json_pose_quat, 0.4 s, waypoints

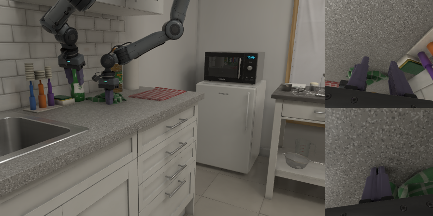R 364 15 924, 0 0 -100, 100 5 0, 3. L 381 223 1055, 17 -34 -93, 97 23 10, 40. Base. Camera -479 1092 1220, 43 -87 -24, -89 -45 1
{"right": {"position": [0.364, 0.015, 0.924], "rotation": [0.001, 0.688, 0.726, 0.000], "gripper": 0.003}, "left": {"position": [0.381, 0.223, 1.055], "rotation": [0.176, 0.615, 0.765, -0.078], "gripper": 0.040}, "base": [0.000, 0.000, 0.000]}

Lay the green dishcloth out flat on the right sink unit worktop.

{"right": {"position": [0.346, 0.008, 0.948], "rotation": [0.045, 0.611, 0.789, 0.046], "gripper": 0.000}, "left": {"position": [0.381, 0.223, 1.056]}}
